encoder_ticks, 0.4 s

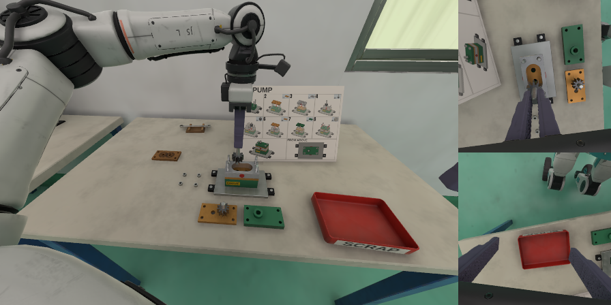R joints 145 47 -116 96 -52 103 -135, 400 -259 273, 0 1 -100, 0 100 1, 128. L joints 120 30 -105 83 -65 94 -20, 496 157 179, 0 0 -100, -94 -33 0, 11. Torso joints 298. Base. Head 24 38. Camera 149 35 430, 72 32 -62, 40 -92 0
3703,2581,724,3144,1455,3216,514,128,3413,2386,858,2994,1312,3119,1825,11,298,0,0,2048,2318,2484

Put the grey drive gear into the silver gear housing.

3702,2581,724,3145,1455,3216,514,128,3393,2395,850,3020,1296,3093,1836,0,298,0,0,2048,2317,2483
